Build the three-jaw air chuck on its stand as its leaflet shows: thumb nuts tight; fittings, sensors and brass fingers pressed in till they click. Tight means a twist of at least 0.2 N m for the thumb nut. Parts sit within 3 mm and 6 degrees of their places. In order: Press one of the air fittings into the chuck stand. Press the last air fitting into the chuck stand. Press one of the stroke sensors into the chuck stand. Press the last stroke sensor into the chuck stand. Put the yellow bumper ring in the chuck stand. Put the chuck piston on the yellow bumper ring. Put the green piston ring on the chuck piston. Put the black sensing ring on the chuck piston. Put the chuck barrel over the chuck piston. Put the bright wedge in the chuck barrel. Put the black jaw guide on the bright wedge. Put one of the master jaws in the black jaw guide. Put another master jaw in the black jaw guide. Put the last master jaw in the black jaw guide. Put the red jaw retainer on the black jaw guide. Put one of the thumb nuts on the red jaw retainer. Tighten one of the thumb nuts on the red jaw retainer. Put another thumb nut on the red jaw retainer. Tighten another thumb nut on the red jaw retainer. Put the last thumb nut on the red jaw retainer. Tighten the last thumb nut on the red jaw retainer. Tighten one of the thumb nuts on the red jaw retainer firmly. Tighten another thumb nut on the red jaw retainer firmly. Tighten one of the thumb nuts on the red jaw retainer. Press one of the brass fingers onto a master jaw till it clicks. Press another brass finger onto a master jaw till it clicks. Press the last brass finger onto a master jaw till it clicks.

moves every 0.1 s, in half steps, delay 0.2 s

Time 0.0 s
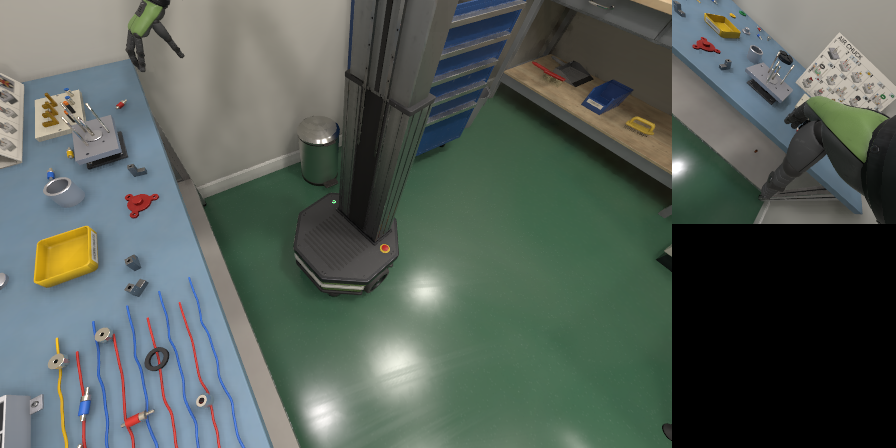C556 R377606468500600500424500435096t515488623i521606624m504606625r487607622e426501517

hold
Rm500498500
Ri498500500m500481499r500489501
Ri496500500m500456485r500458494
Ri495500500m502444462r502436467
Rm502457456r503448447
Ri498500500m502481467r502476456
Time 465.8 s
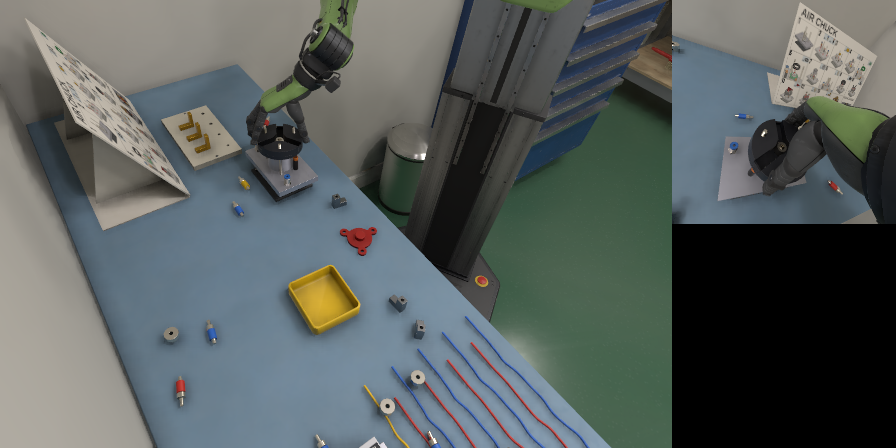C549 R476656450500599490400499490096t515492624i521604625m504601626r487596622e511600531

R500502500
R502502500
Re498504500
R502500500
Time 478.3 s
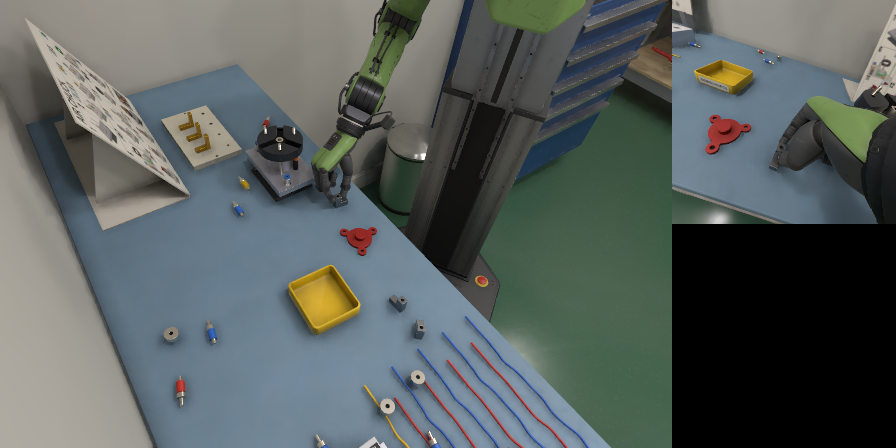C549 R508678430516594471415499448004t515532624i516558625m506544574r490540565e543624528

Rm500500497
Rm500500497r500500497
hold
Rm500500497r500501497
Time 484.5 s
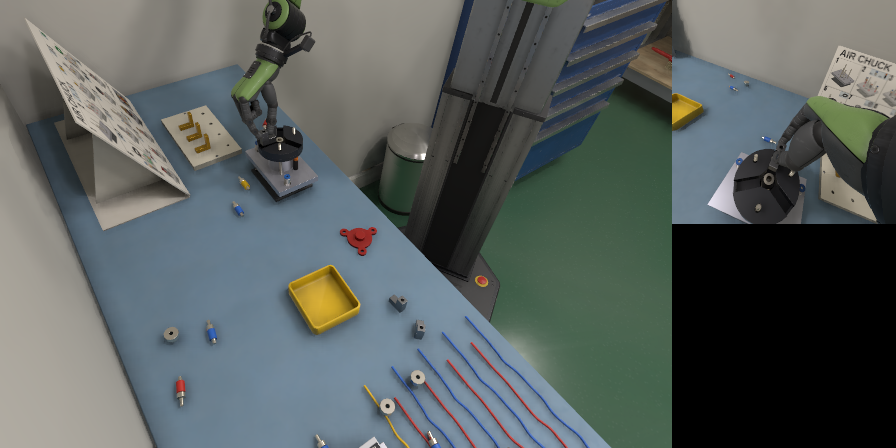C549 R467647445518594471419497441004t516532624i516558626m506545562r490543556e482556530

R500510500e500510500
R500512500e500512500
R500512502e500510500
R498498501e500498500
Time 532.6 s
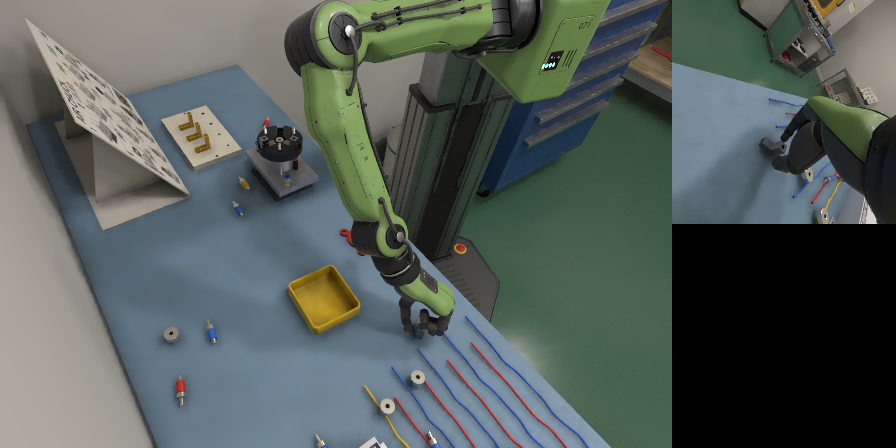C549 R547678351496597474599500484015t515525624i515567626m506544574r490540566e499574402

Rt500504500i500493500
Rt500504500i501493500
Rt500504500i501493499
Rt501502499i501495498
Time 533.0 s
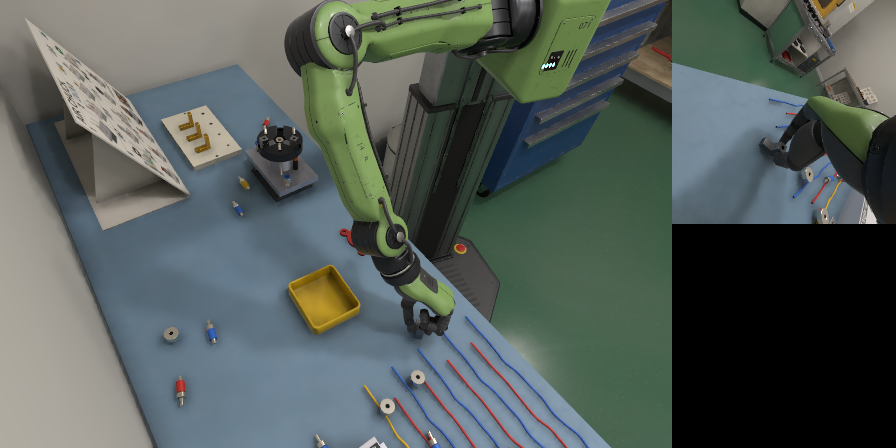C549 R547678351496597474599500484005t515532624i516559626m506544574r490540566e499574402

Rt501506498i502492497m500500498r500500499
Rt501509497i502490496m500500497r500500497
Ri501491497m500500497
Rm500500497r500500497
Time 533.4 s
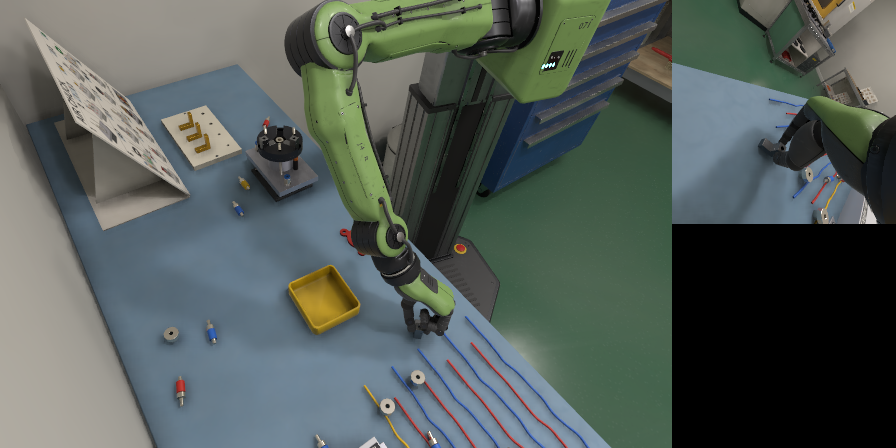C549 R547678351496597474599500484004t515532624i516557626m506544573r490540565e499574402

Rm500500497r500500497
Rm500500497
Rm500500497r500500497
hold
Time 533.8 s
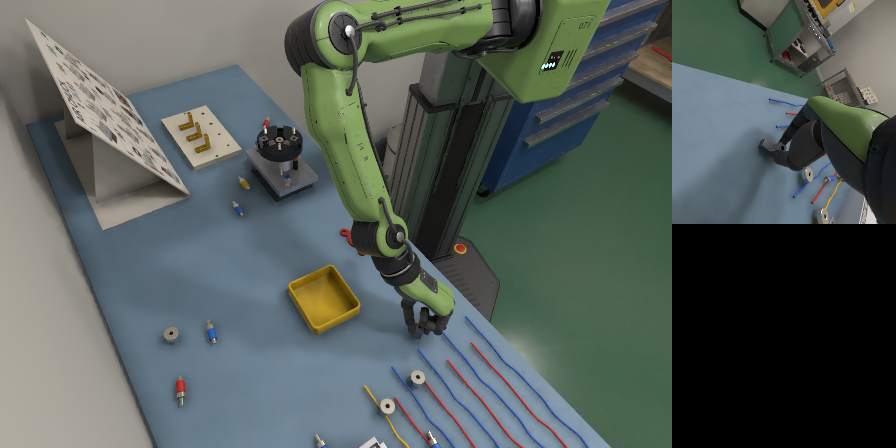C549 R546678351496597474599500484003t515532624i516557626m506544569r490540561e499574402

Rm500500497r500501497
hold
hold
Rm500500497r500501498
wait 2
R502498500
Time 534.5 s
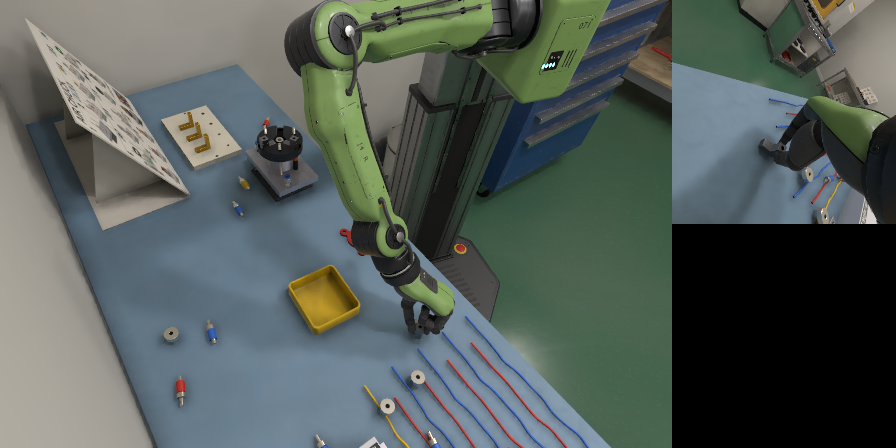C549 R546678351496597474599500484003t515532624i516557626m506544564r490542557e499574402

R502492500
R502482500e500482500
R500470500e500470500
R500460500e500462500
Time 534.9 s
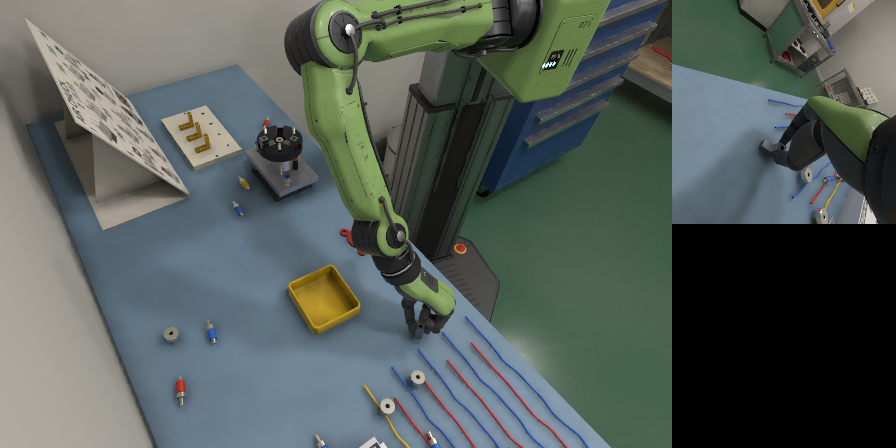C549 R547677351496597475599500484003t515532624i516557626m506544563r490542556e499574402

R500450500e500456500
R500442502e500452500
R500444502e500452500
R499446504e500454500
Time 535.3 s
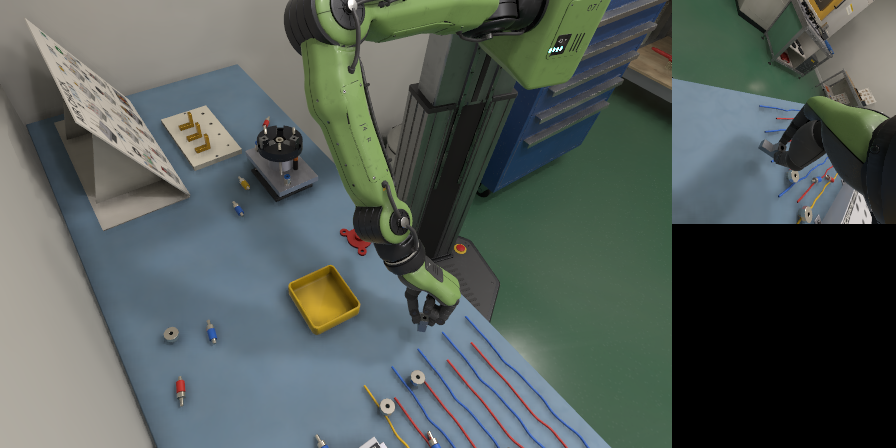C549 R547666350497597475599499485003t515532624i516557626m506544563r490542556e499563402

R499448506e500454500
R499448506e500454500
R497448505e500454500
R497450503e500454500
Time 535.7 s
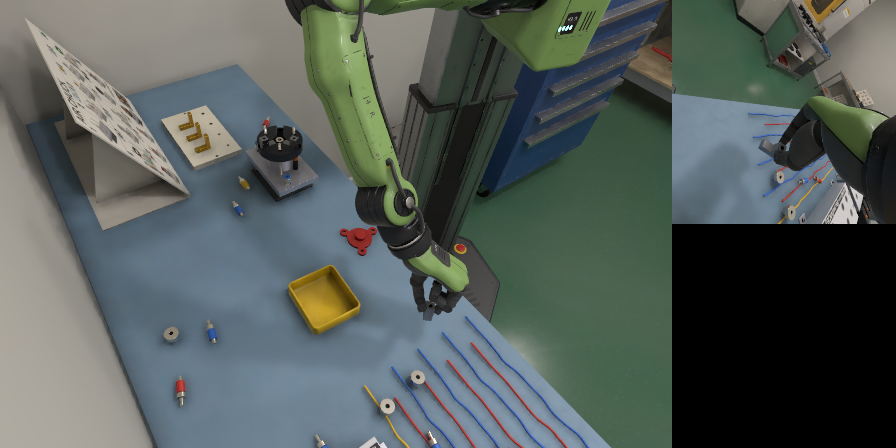C549 R547656350497597475599499485003t515532624i516557626m506544563r490542556e499553402

R497448503e500454500
R499448506e500454500
R499448506e500454500
R499450506e500454500
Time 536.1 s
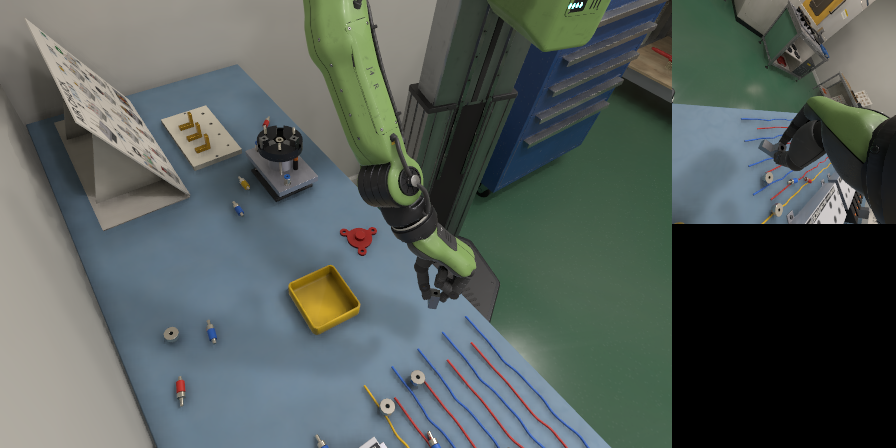C549 R547647350497597475599499485003t515532624i516557626m506544563r490542556e499546402

R499448504e500454500
R499448504e500454500
R497450503e500454500
R497456505e500456500
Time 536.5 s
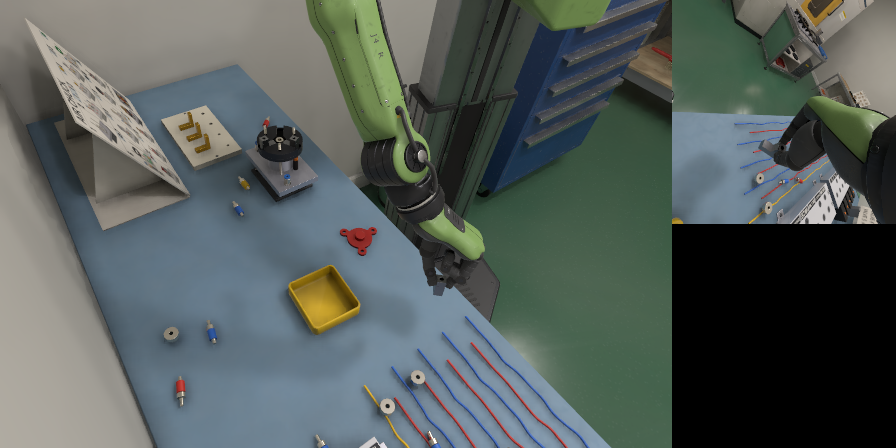C549 R547637350497597475599499485003t515532624i516557626m506544563r490542556e499536402

R499466504e500462500
R499480504e500478500
R500492500t502509497m500501500r500501500
hold
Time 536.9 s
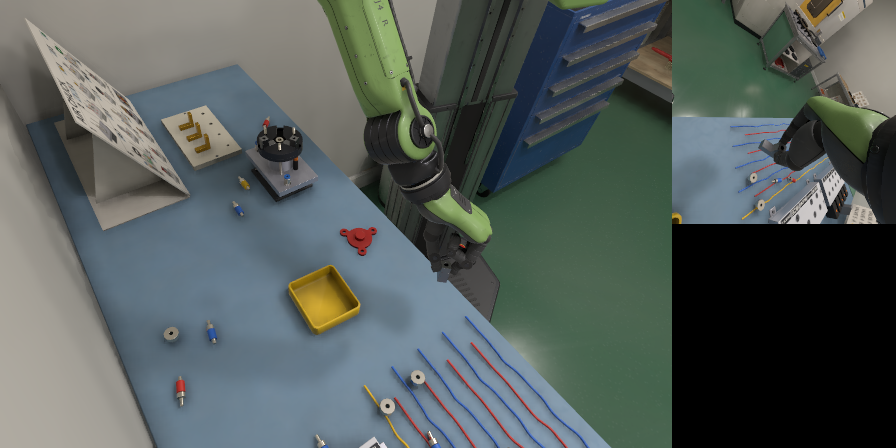C549 R547629351496597474599500484003t515532624i516557626m506544563r490542556e499527402

hold
hold
hold
hold
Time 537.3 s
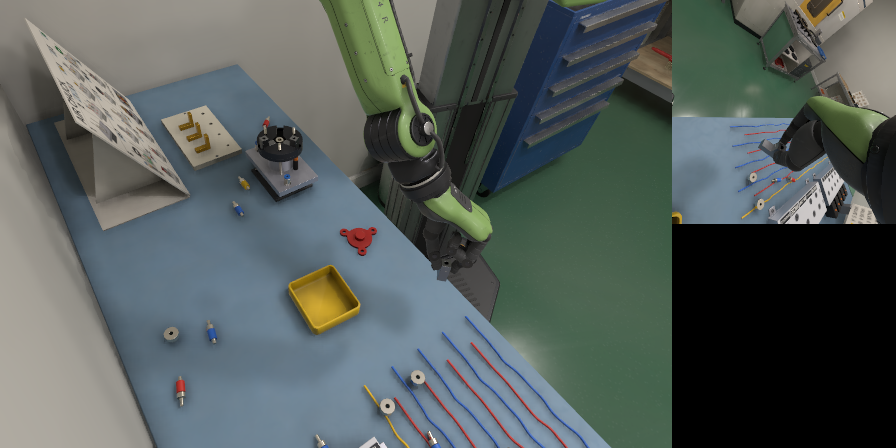C549 R547629350496597475599500484004t516532624i516557626m507545563r490543556e499526402

B500500493
B500500482
B500500469
R498500501 B500500459
B500500449
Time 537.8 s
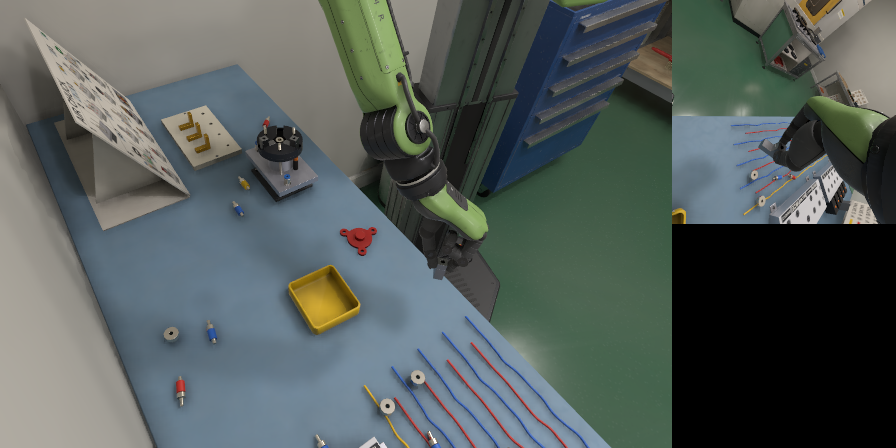C549 R542629352495597475598500481004t516532624i516557626m507545563r490543556e495525406

R500500502 B500500440
R500500502 B500500432
Rt500509498 B500500427
B500500423
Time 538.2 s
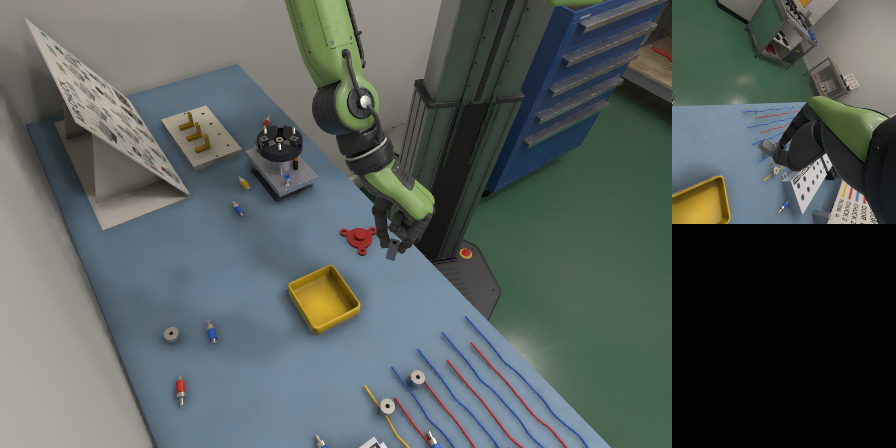C549 R525629361492597475595500468004t516532624i516557626m507545563r490543556e487526419

B500500421
R502500500500502500500 B500500419
B500500420
B500500423
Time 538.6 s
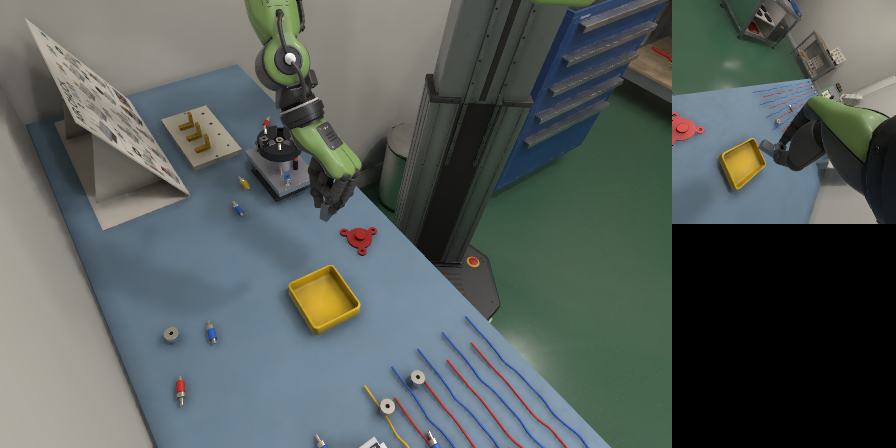C549 R499629381487597478585500448004t515532624i516557626m507545563r490543556e475526446

B500500427
B500500434
R500498498 B500500441
B500500449
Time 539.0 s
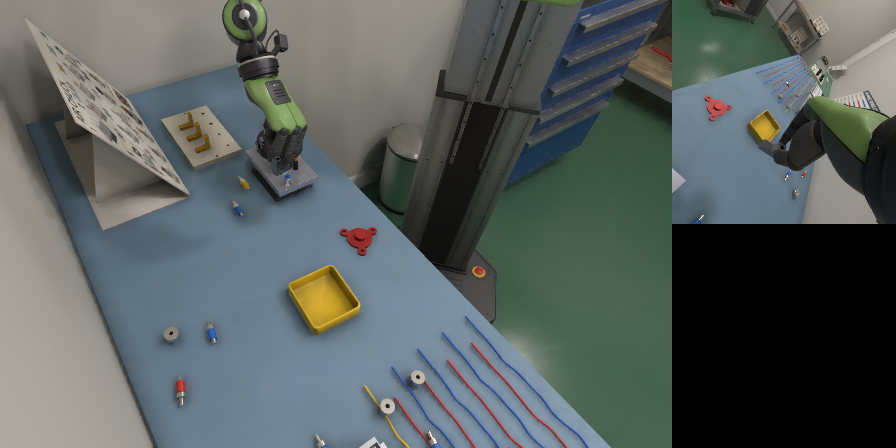C549 R476629409482597482569500428004t515532624i516557626m507545563r490543556e469526482

B500500459
R502498499 B500500471
B500500482
R503498497
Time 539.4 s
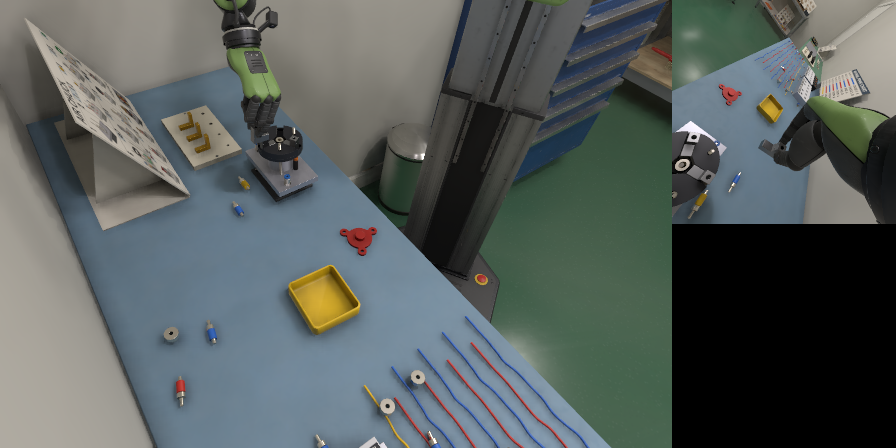C549 R467629426479597484559500419004t515532624i516557626m507545563r490543556e469526496

hold
hold
hold
R500500500500498500500
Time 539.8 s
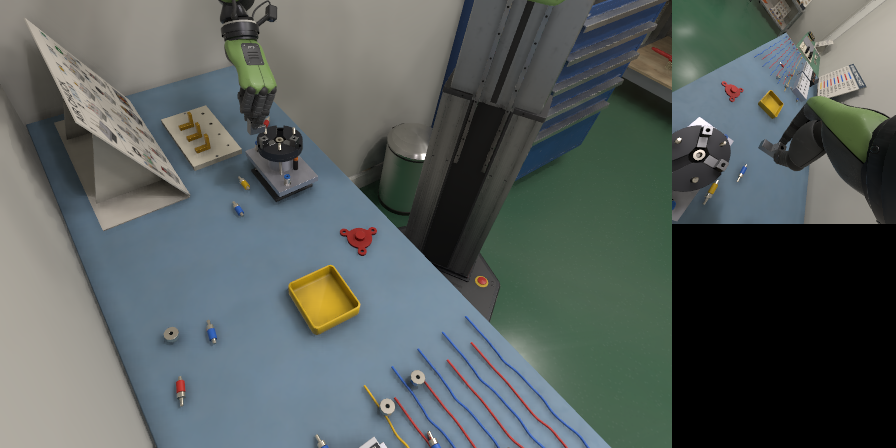C549 R466629430479597485556500417004t515532624i516557626m507545563r490543556e470526500

hold
hold
hold
R494500499497508503500
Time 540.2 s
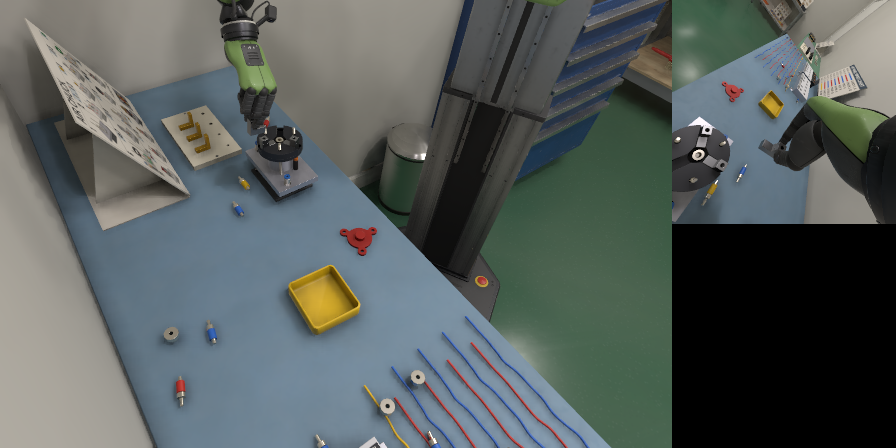C549 R466629430479597485557500418004t515532624i516557626m507545563r490543556e470526500

R486500497495516505500
R478498499492522506500
R474498498492526508500
R471498499489530510500
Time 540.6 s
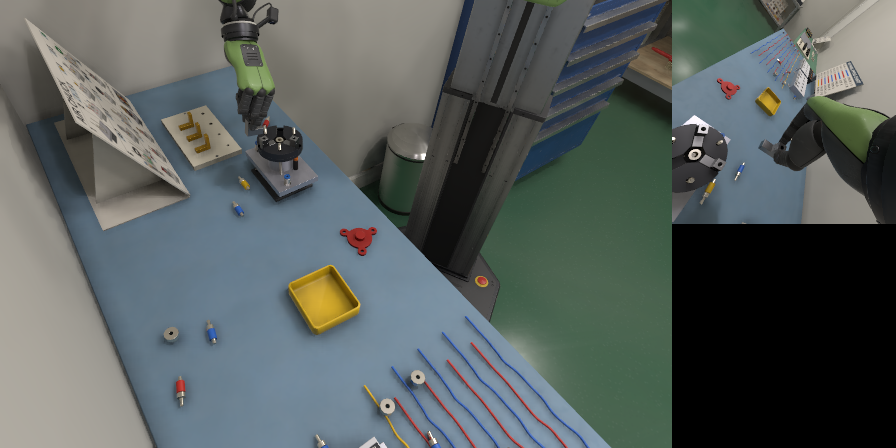C549 R464629429476596484551499414004t515532624i516557626m507545563r490543556e470528503

R471498499489532510500
R473496501490534508500
R474496504490534508500
R474496506490534508500
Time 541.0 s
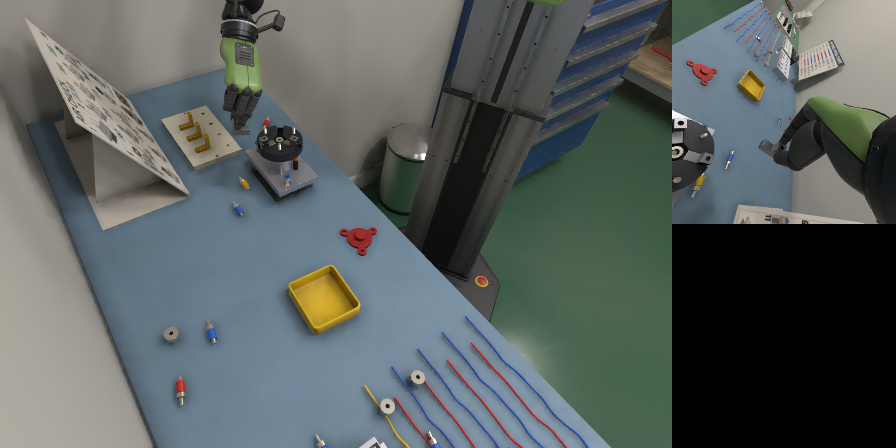C549 R457629429466593484531495405004t515532624i516557626m507545563r490543556e471534511

R475496508490534506500
R479496509490534506500
R481496512490534506500
R484496513491534504500
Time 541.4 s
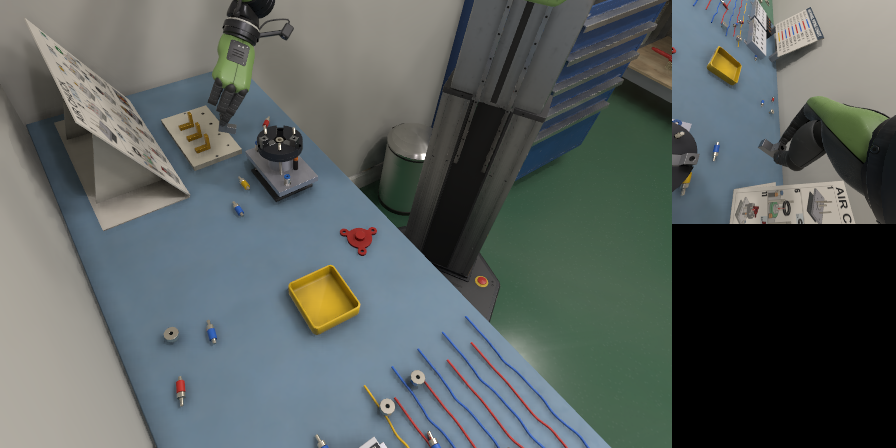C549 R452628430459590487509489401004t515532624i516557626m507545563r490543556e473539516

R486498515491536502500
R488498516491536502500
R489498518493534502500
R493498519494534500500
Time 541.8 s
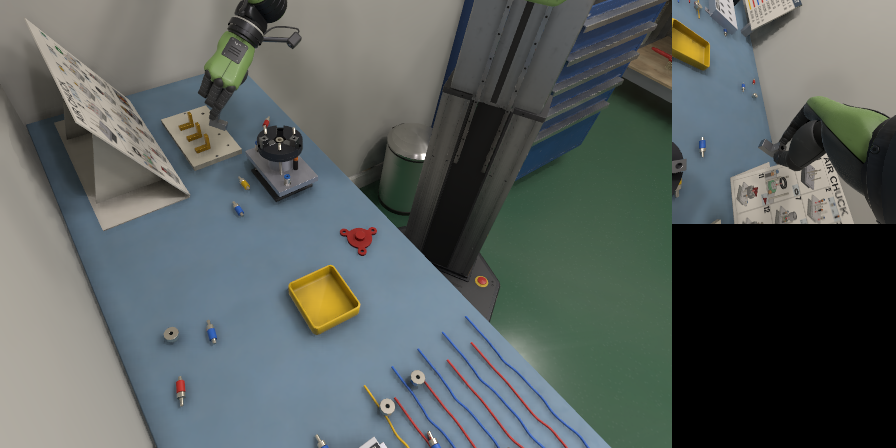C549 R448627433454588492484483403004t515532624i516557626m507545563r490543556e476548522

R495500519492534500500
R501502521492536498500
R503502521494536499500
R507502522495534497500
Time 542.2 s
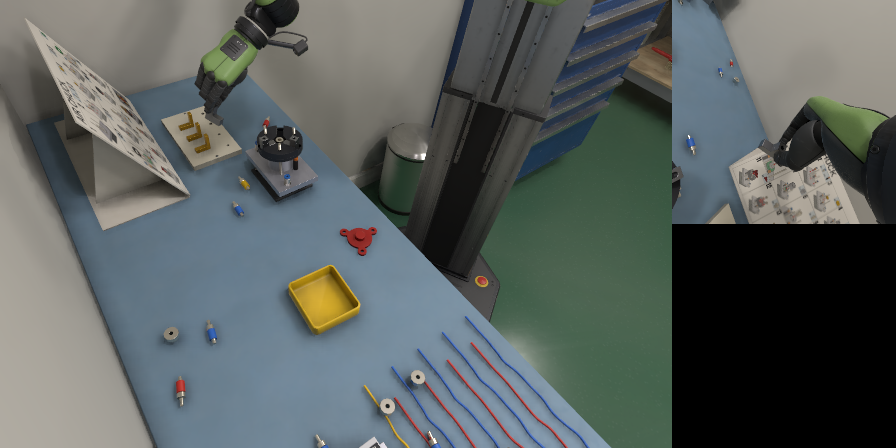C549 R446627437453588499460478411004t515532624i516557626m507545563r490543556e480557526

R509502521495534497500
R514502520495536495500
R519504521496536493500
R523504522496534493500
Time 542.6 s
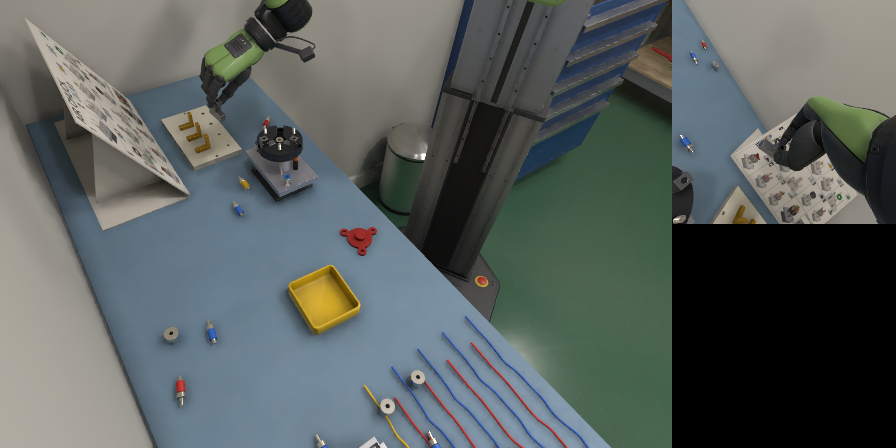C549 R447628443457590508435475428004t515532624i516557626m507545563r490543556e486571529

R526504521496534493500
R530506520496534491500
R534506519497534489500
R538506520499534489500
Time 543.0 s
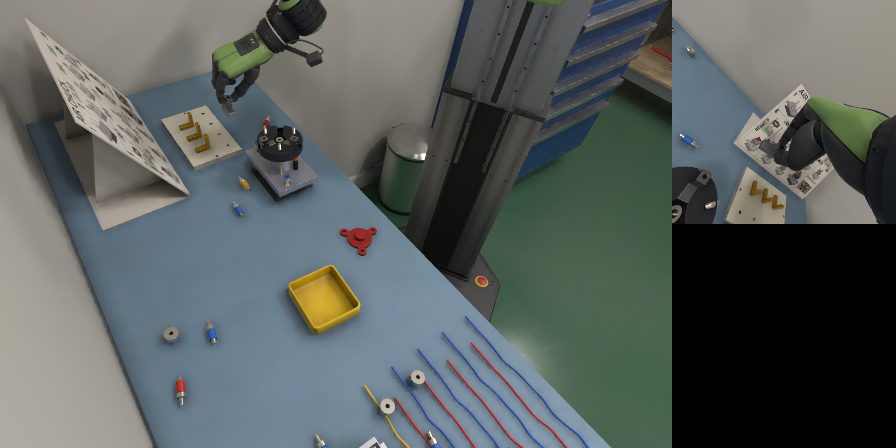C549 R452629447464592514420477445004t515532624i516557626m507545563r490543556e491578528

R543506519499534487500
R548508516500532485500
R548512516500530485500
R546516516500528484500
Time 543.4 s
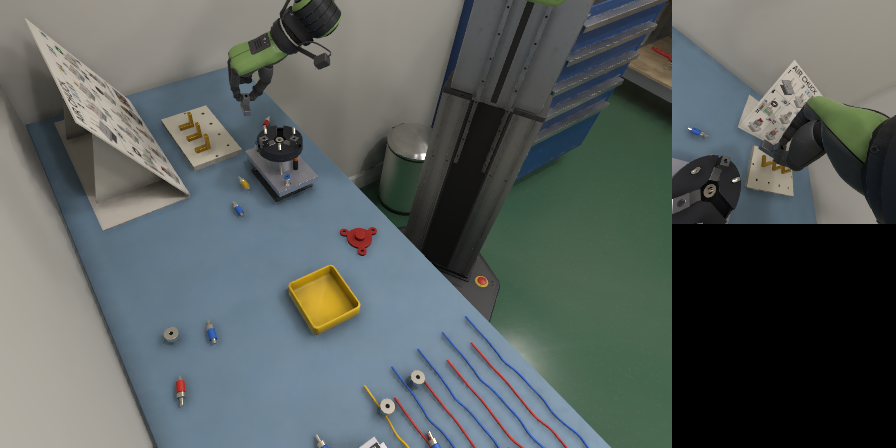C549 R460631452476595520407484468004t515532624i516557626m507545563r490543556e497589525

R542524515502526484500
R532536512501518486500
R519544513501512488500
R512542511502508492500
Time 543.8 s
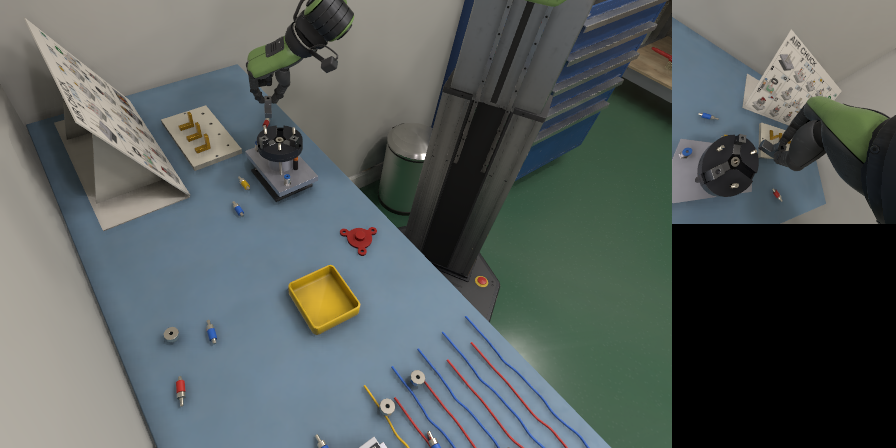C549 R471635456494597523401496490004t515532624i516557626m507545563r490543556e506600521

R506534510501504494500
R503520505
Ri501492498
R500500498500500500500
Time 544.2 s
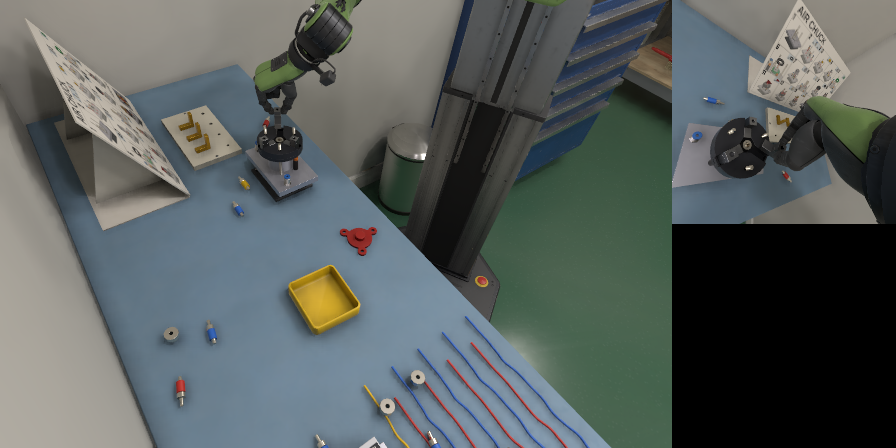C549 R474644458500597525400502494004t515532624i516557626m507545563r490543556e509602522

hold
hold
R500506500e500506500
R500512500e500514500
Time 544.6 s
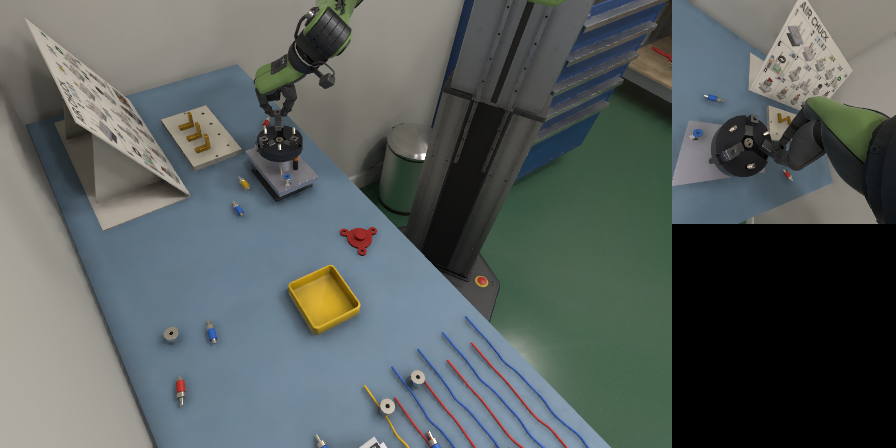C549 R474644458501597525400502494003t515533624i516558626m507545563r490543556e509602522

R500512500e500514500
hold
hold
hold
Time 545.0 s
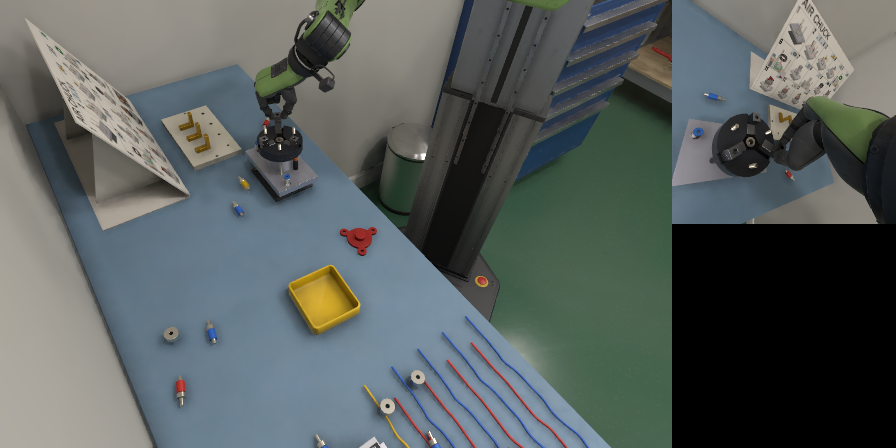C549 R474646458501597525400502494003t515533624i516558626m507545563r490543556e509604522

hold
hold
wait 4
R502496500498498501500
R501494502495498505500
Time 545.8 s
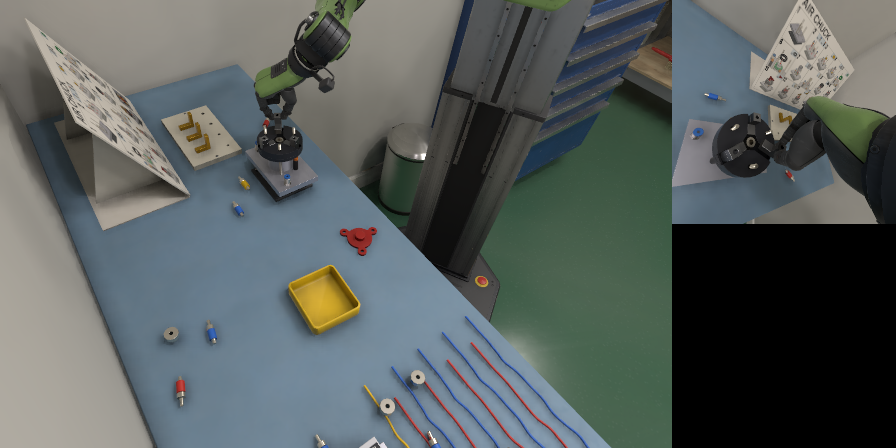C549 R474646458500597525400502494003t515533624i516558626m507545563r490543556e509604522

R501490504490498508500
R502488507488498507500
R505488503488498507500
R508490502491496504500
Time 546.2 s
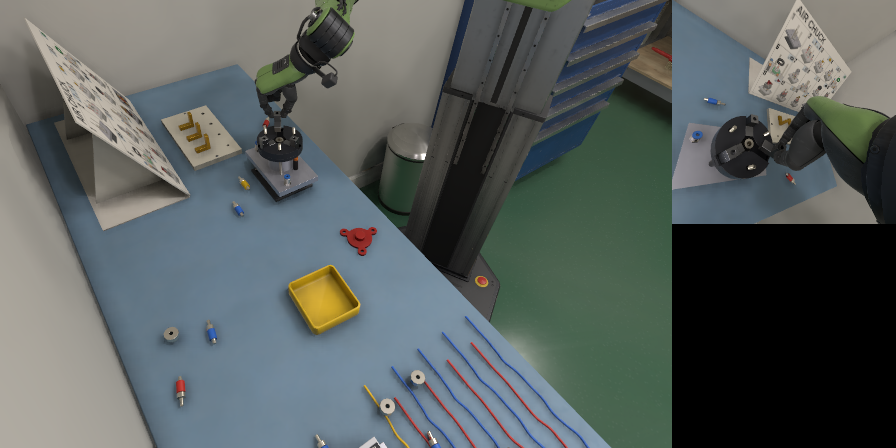C549 R474645459496598519400498493003t515533624i516558626m507545563r490543556e508601525

R508492500493496502500
R506494500493498502500
hold
hold
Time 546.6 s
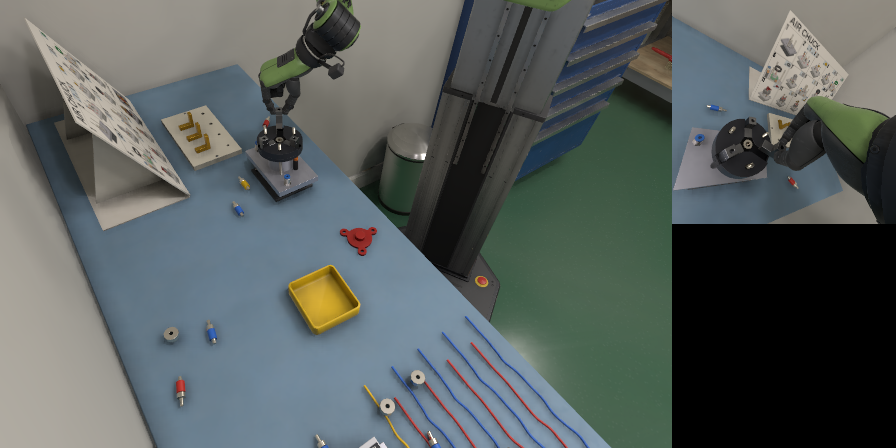C549 R475643459493599513401494491003t515533624i516558626m507545563r490543556e506597530

hold
hold
hold
R502508500e500510500
R502520500e500522500
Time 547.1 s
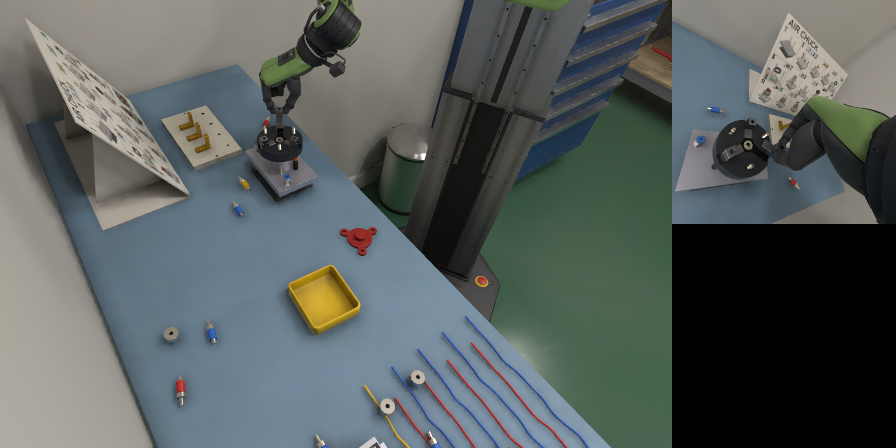C549 R475642459493599512401494491003t515533624i516558626m507545563r490543556e506596530

R502526499e500528500
R500518498e500520500
hold
hold
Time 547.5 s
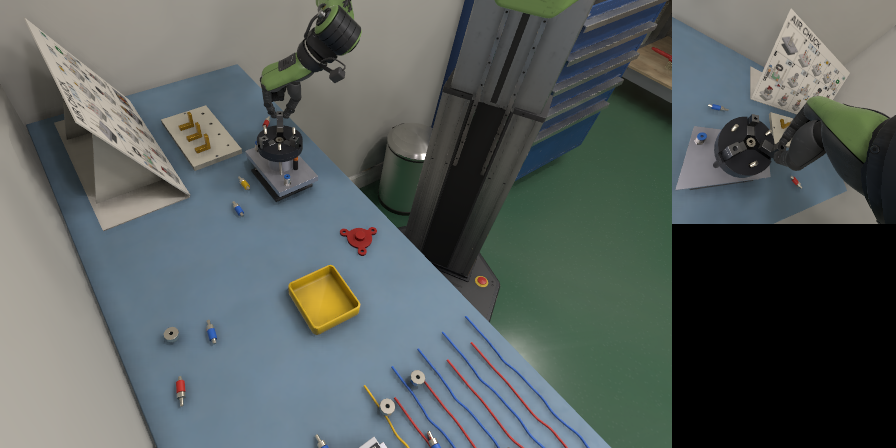C549 R475646459493599512401494491003t515533624i516558626m507545563r490543556e505599530

Ri502490497
hold
hold
hold
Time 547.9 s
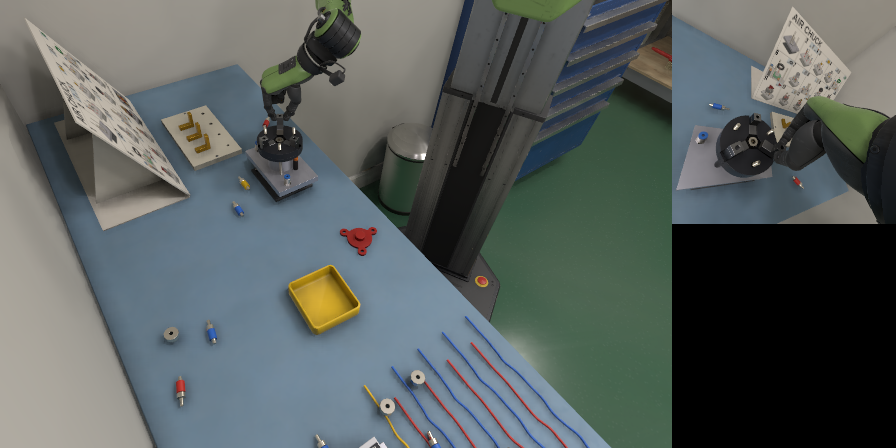C549 R475647459493599512401494491003t515533624i516557626m507545563r490543556e505600530

hold
hold
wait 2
R500500500500504500500
R500500500500508500500
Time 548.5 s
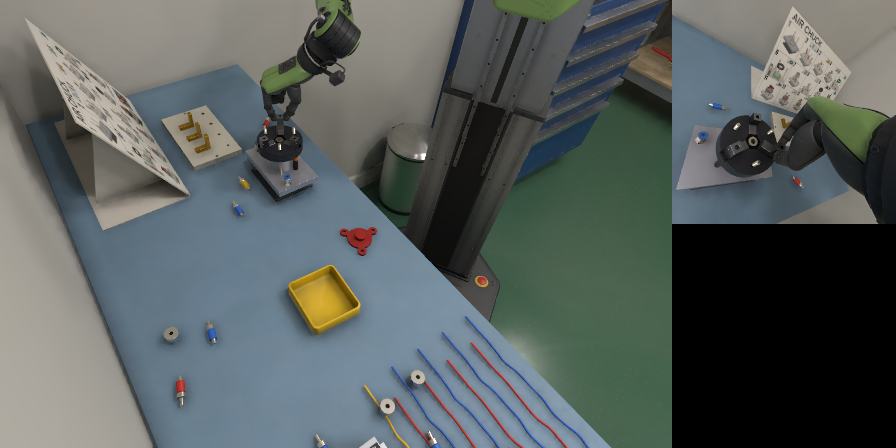C549 R475647459493599512401494491003t515533624i516557626m507545563r490543556e506600530

hold
R500498500500502500500
hold
hold
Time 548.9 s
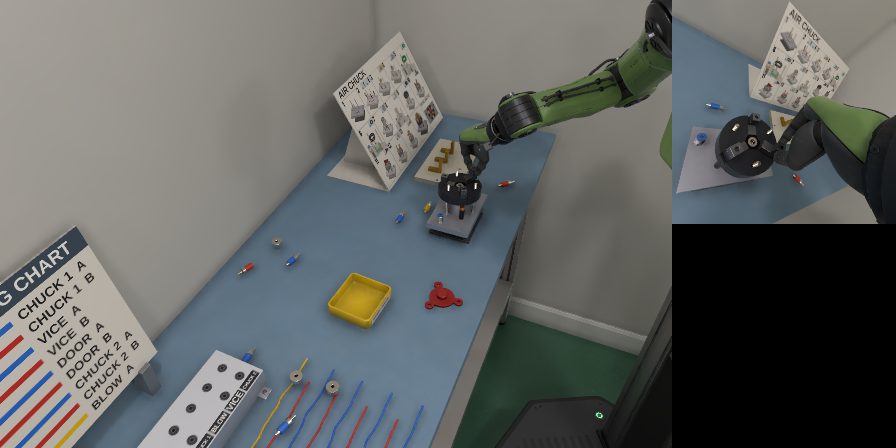C540 R570688514507599511450494586003t515533624i516557626m507545563r490543556e647643519

hold
hold
R500500500
hold
hold
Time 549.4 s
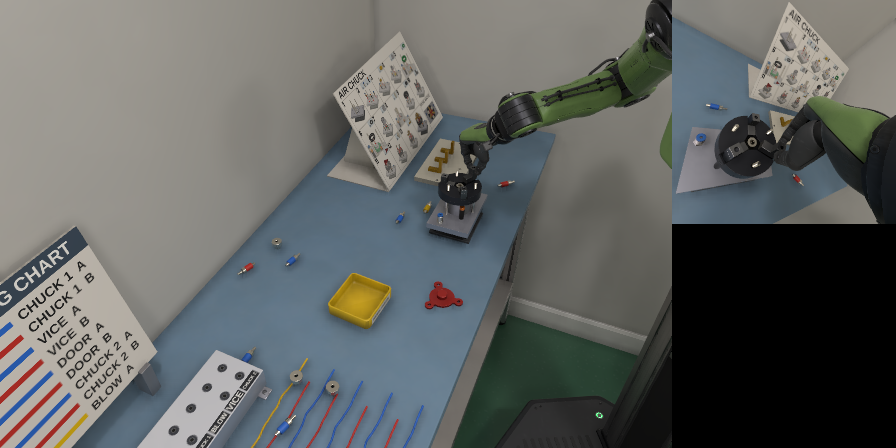C540 R570688514507599511450494586003t515533624i516557626m507545563r490543556e647643519

hold
hold
R498502499
Rt502508498
